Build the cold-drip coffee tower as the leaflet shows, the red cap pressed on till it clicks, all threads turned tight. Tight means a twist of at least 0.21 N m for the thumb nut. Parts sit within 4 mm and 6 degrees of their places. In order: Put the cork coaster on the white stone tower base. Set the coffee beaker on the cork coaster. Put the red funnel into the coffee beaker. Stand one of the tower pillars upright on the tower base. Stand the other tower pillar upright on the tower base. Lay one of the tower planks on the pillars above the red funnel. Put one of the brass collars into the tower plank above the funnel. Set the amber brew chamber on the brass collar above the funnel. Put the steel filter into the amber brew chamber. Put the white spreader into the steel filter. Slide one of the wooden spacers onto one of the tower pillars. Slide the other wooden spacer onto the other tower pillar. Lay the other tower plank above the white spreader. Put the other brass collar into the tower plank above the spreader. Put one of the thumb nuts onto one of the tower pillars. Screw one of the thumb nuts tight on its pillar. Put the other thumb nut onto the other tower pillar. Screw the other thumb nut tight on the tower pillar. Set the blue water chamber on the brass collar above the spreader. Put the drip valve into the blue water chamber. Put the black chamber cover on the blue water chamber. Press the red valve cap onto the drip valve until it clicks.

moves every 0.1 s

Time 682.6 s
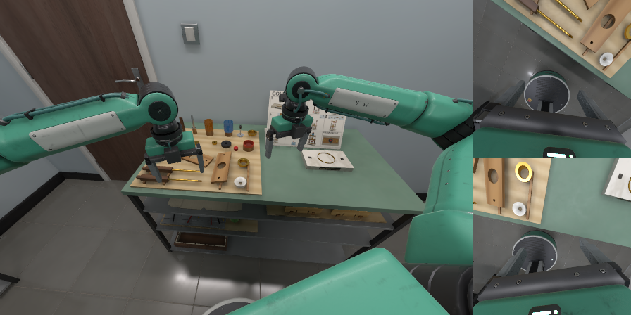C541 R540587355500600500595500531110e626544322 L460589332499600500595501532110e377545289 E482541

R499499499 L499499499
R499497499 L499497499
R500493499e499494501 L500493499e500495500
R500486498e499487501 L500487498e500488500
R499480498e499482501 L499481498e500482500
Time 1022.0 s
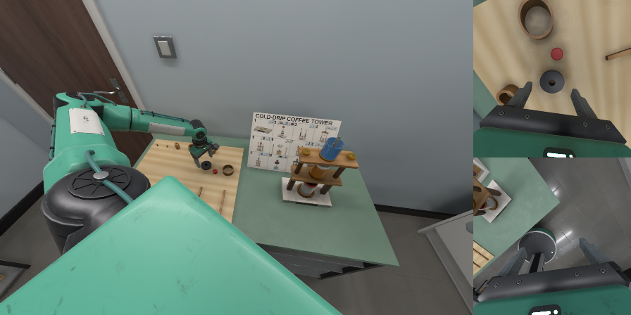C549 R628585266500600500578500438110e649541176 L457670390500600500439500421081e389566347 E538549

L500508499
L501517498e510503508
L501521498e512505509
L501517500e509507506
L499510499
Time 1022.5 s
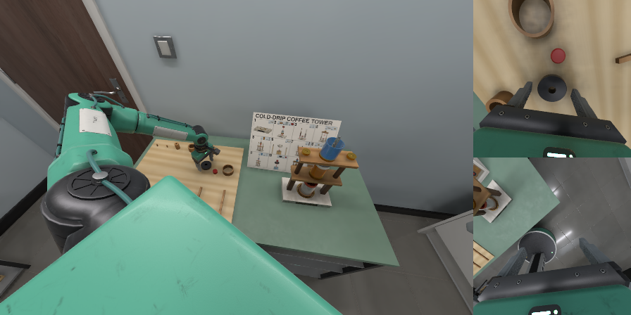C549 R628585266500600500578500438110e649541176 L457678390500600500439500421081e392568349 E538549

L500502499
hold
L500499499
L500499499500500500472
hold
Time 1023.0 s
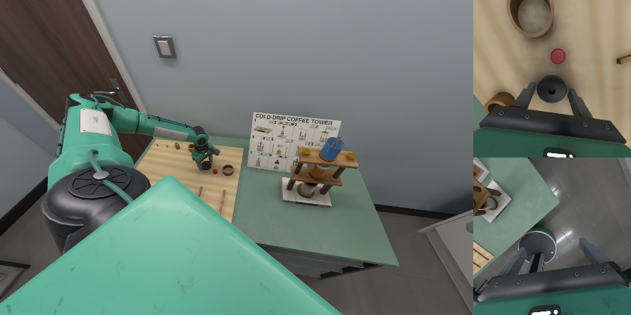C549 R628585266500600500578500438110e649541176 L458679390500600500439500421059e393568350 E538549

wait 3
L500499499500500500494
hold
hold
L500490499
L501481499
L504479498
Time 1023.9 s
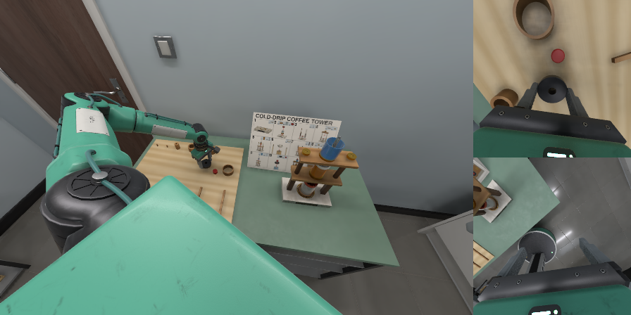C549 R628585266500600499578500438110e649541176 L458674390500600500439500421058e391567349 E538549

L509482495
L519482493
L528479490
L534474488
L538469486
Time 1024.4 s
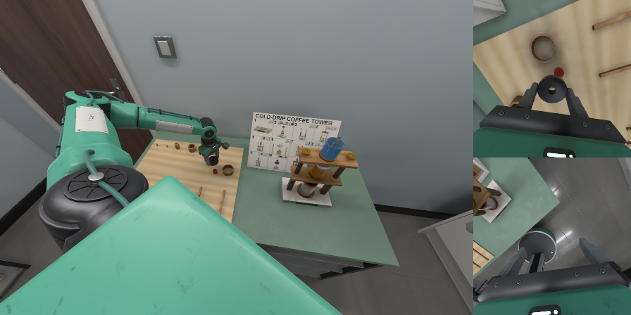C549 R628585266500600499578500438110e649541176 L471663386500600500439500421058e393566350 E538549

L540467486
L540468486e519496514
L540467486
L540467486
L539468486
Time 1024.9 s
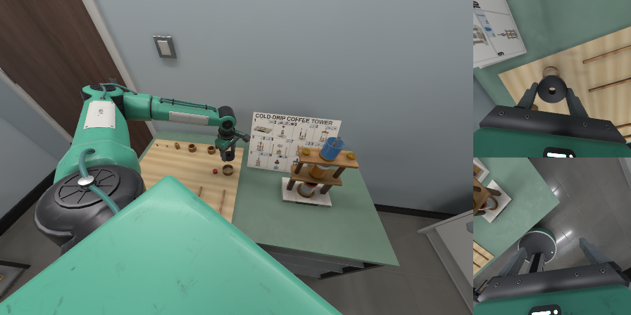C549 R628584266500600499578500438110e649541176 L493645379500600501439500421058e403565357 E538549

L540467486
L539467487
L539468486
L539467486e536490515
L539468487e538489514
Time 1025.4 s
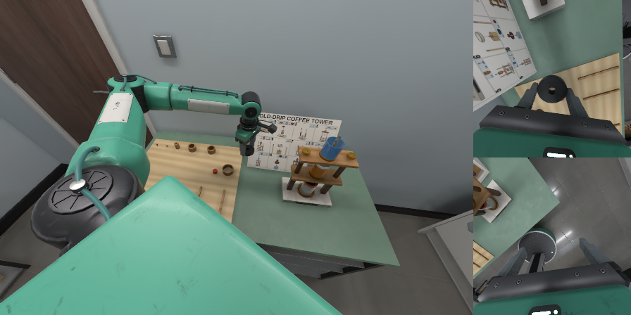C549 R628584266500600499578500438110e649540176 L515627371500600501439500421058e419561365 E538549

L539467487
L539467487
L539467486
L539468487
L540467487
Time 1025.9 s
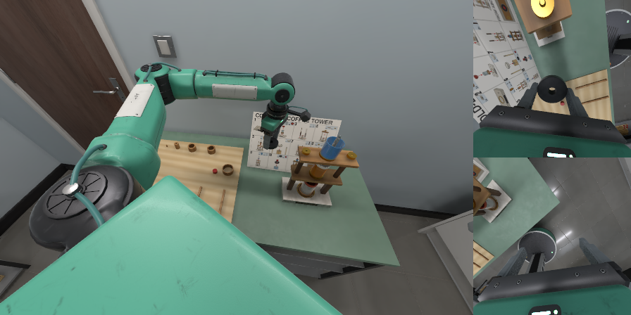C549 R628584266500600500578500438110e649540176 L536610365500600500439500421058e439556370 E538549

L539467487
L538468486e543483501
L538468487
L539467487
L539468487
